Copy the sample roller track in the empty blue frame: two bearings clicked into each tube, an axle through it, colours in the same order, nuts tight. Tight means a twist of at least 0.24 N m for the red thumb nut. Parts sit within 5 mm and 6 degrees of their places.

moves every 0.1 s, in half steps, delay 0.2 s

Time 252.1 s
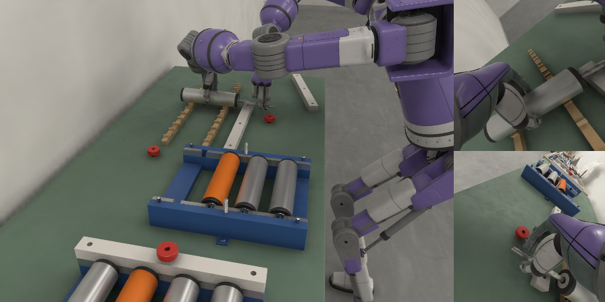C531 R536628539500600500484500401022t515528624i523565625m506565625r490540566e572540616 L488627551502600500476500403042t515482624i521426625m504425625r488426621e531570478

hold
hold
R499502503
hold
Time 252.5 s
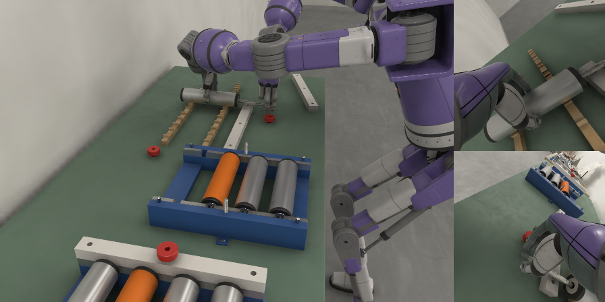C531 R539629539500600500484500401022t515528624i523565625m506565625r490540566e572540616 L488627551502600500476500403042t515482624i521426625m504425625r488426621e531570478

R500502500t500505500i500496500m500495500 Lt500476495
hold
Rt500505500i500496500m500495500
Rt500505500i500496500m500495500
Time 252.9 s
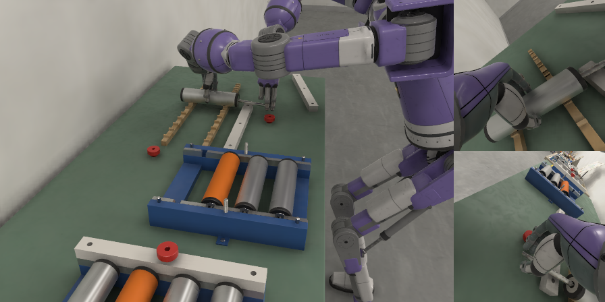C531 R538629539500600500484500401018t515530624i523563625m506563625r490540566e572540616 L488627551502600500476500403042t515482625i521426625m504425625r488426621e531570478

Rt500504500i500496500m500495500
Rt500504500i500496500m500495500
Rt500500499i500496500m500499500
Rt500503499i500499500m500498499
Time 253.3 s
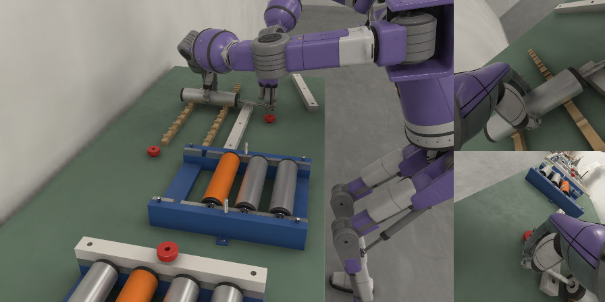C531 R538629539500600500484500401008t515535625i523559625m506557626r490540566e572540616 L488627551502600500476500403042t515482625i521426625m504425625r488426621e531570478

Rt501510497i500498499m499496498r500500499
Rt501515495i499496498m499494497r500500497
Rt501516494i499494497m499493496
Rt501515495i499493497m500492496r500500497
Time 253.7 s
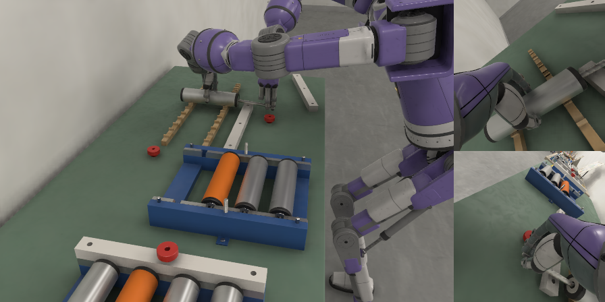C531 R538629539500600500484500401006t515536624i524558625m506557626r490540565e572540616 L488627551502600500476500403042t515482625i521426625m504425625r488426621e531570478

Rt501514495r500500497
hold
Rr500500497
R494498502
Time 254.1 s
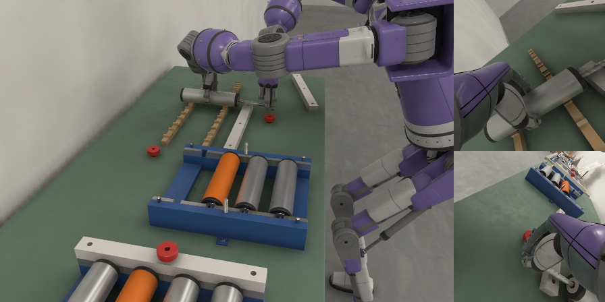C531 R538629539500600500484500401005t515537624i524558625m506557625r490540561e572540616 L488627551502600500476500403042t515482625i521426625m504425625r488426621e531570478

R484492504r500501497
R474490506
R464492508
R458494509r500501499
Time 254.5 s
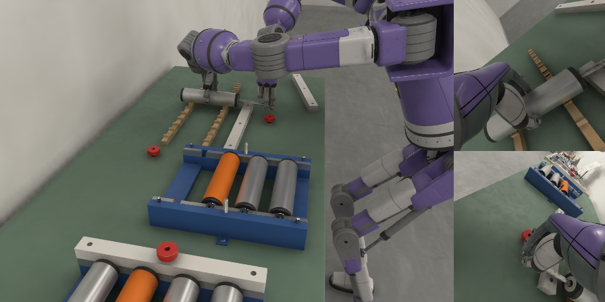C531 R537628540500600500484500401005t515537624i524558625m507557625r490541558e572541616 L488627551502600500476500403042t515482625i521426625m504425625r488426621e531570478

R456498510
R456500510
R462500507r500501499
R468500507
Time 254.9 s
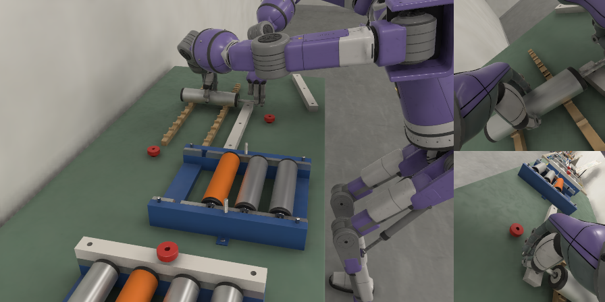C531 R527627542500600500484500401005t515537624i524558625m507557625r490542556e570545616 L488627551502600500476500403042t515482625i521426625m504425625r488426621e531570478

R476502506
R486500502
R494500500
hold
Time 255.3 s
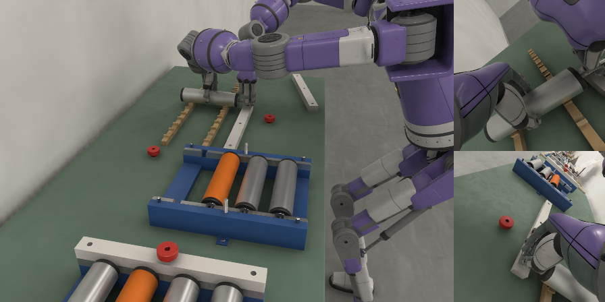C531 R521627543500600500484500401005t515537624i524558625m507557625r490543556e569547615 L488627551502600500476500403042t515482625i521426625m504425625r488426621e531570478

hold
R498502501
R496502502
R493500503
R490500502
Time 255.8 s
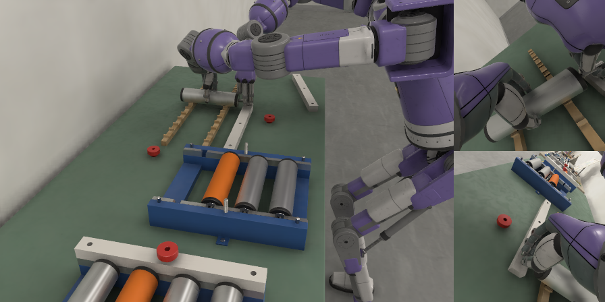C531 R520627544500600500484500401005t515537624i524558625m507557625r490543556e569548614 L488627551502600500476500403042t515482625i521426625m504425625r488426621e531570478

R490502502
R490502502
R490500502
R490500502
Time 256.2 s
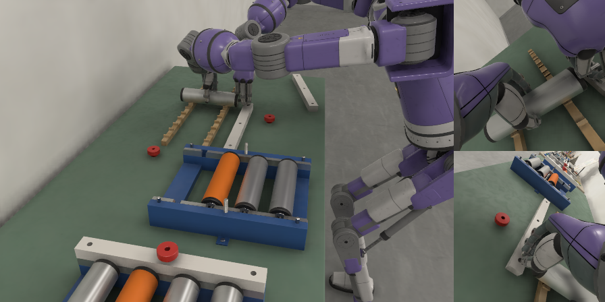C531 R518627544500600500484500401005t515537624i524558625m507557625r490543556e568549614 L488627551502600500476500403042t515482625i521426625m504425625r488426621e531570478

R490500502
R492502501
R496502502
hold
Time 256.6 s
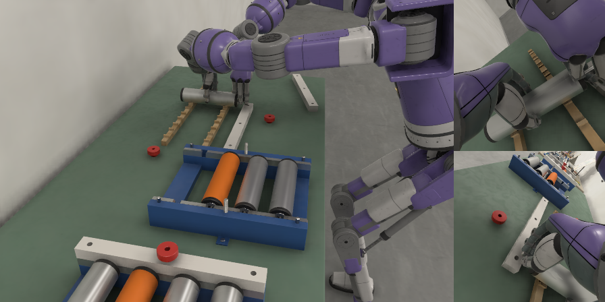C531 R517627544500600500484500401005t515537624i524558625m507557625r490543556e568549613 L488627551502600500476500403042t515482625i521426625m504425625r488426621e531570478

hold
Rt501510497i499495498m499494497
Rt500503499i499498499m500498499
Rt500499500i500501500m500501500
Rt500499500i500501500m500501500
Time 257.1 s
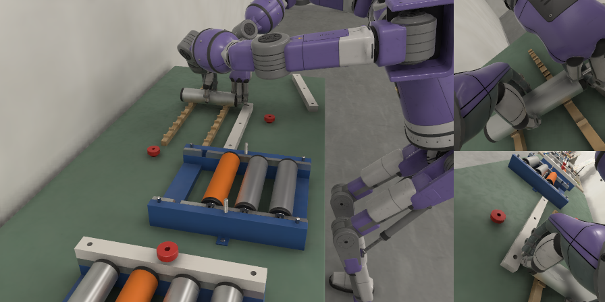C531 R516627545500600500484500401005t515537624i524558625m506557625r490543556e568549613 L488627551502600500476500403042t515482625i521426625m504425625r488426621e531570478

Rt500498500i500502500m500502500
Rt500498500i500502500m500502500
Rt500497500i500504500m500503500
Rt500497500i500503500m500504500r500499502
Rt500497500i500501500r500499505
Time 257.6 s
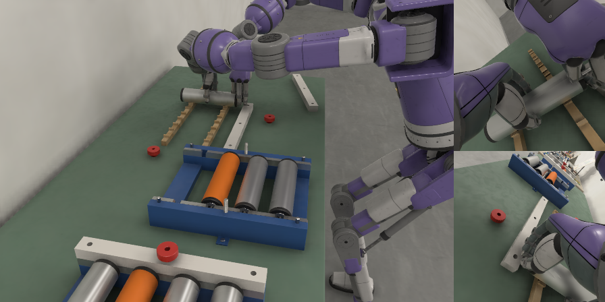C531 R516627545500600500484500401011t515534624i524560625m507559626r490543556e568549613 L488627551502600500476500403042t515482625i521426625m504425625r488426621e531570478

Rr500499506
Ri500500501r500499506
R507500497r500499505
R517500495r500499504
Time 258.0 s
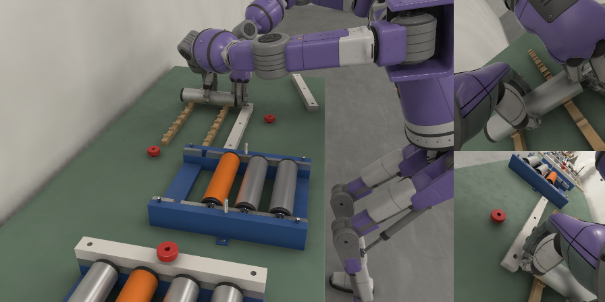C531 R516627545500600500484500401017t515531624i524563625m507563626r490542561e568549613 L488627551502600500476500403042t515482625i521426625m504425625r488426621e531570478

R524498494
R529498496
R529498501
R526500506
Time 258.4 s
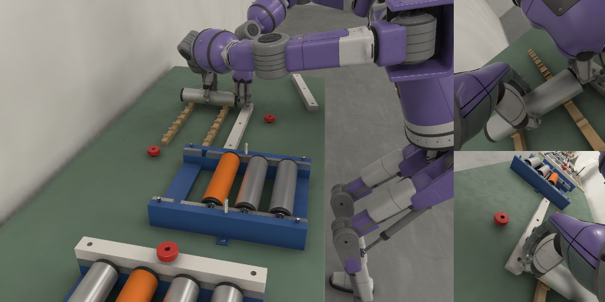C531 R520627544500600500484500401017t515531624i524563626m507563626r490540566e569547615 L488627551502600500476500403042t515482625i521426625m504425625r488426621e531570478

R517498515
R506498519
R497498514
R488498507
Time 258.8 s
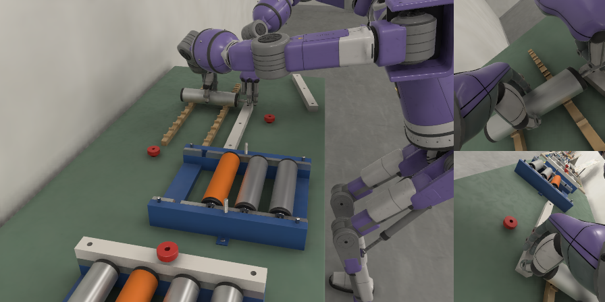C531 R525627546500600500484500401017t515531624i524563626m507563626r490540566e572547618 L488627551502600500476500403042t515482625i521426625m504425625r488426621e531570478

R484500504
R486500502
R486500502
R486500504
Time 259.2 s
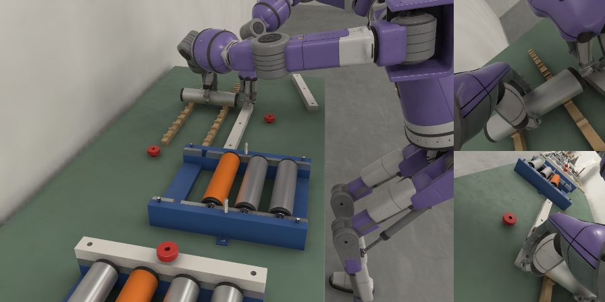C531 R523627547500600500484500401017t515531624i524563626m507563626r490540566e572547617 L488627551502600500476500403042t515482625i521426625m504425625r488426621e531570478

R488500503m499500500
R492500501
R496500500
R496500502
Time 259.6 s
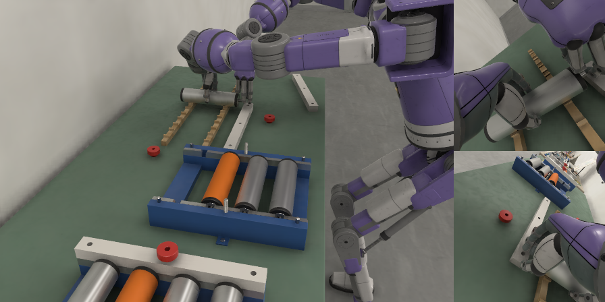C531 R520627548500600500484500401018t515531624i524563626m506563626r490540566e571548617 L488627551502600500476500403042t515482625i521426625m504425625r488426621e531570478

hold
Rm500500499
hold
hold
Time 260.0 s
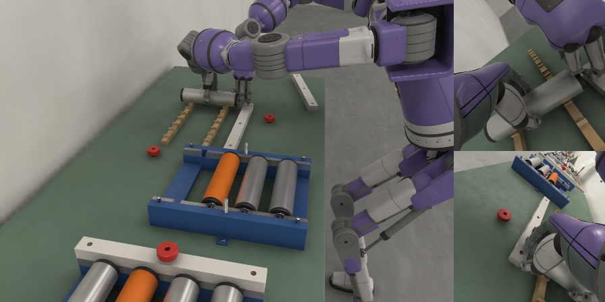C531 R519627548500600500484500401018t515531624i524563626m506563625r490540566e571549616 L488627551502600500476500403042t515482625i521426625m504425625r488426621e531570478

R506500498m501500500
R512496497 L500496500e498490501
R516482497 L500476500
R520462496 L498452496
R527440493499502498500 L499432477500492500500
R532422489498506494500 L499426451500482500500
